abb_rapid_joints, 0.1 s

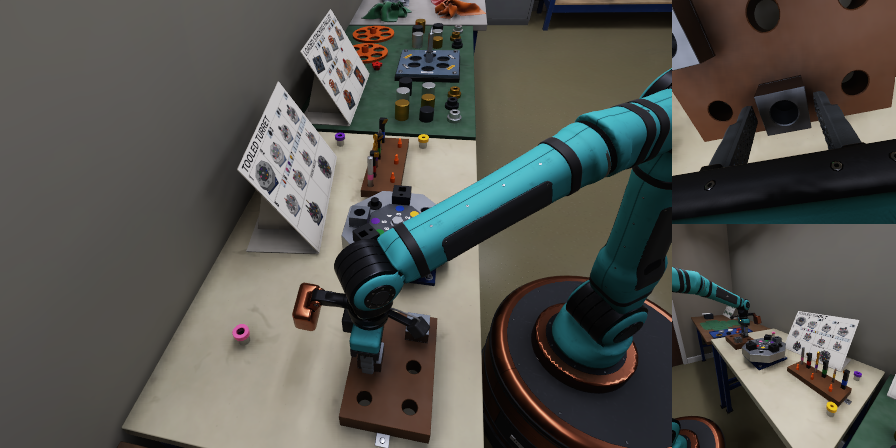R joints -31 6 102 0 72 32, 617 329 872, 0 0 -100, 3 100 0, 58. Camera 557 710 1573, 19 -70 -69, -98 -19 -7
MoveAbsJ [-30.6,6.2,102.0,0.0,71.8,32.5], vmax, fine, tool0;
g_MoveTo 57.9;

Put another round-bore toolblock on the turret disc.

MoveAbsJ [-30.6,6.4,102.8,0.0,70.8,32.5], vmax, fine, tool0;
g_MoveTo 31.9;
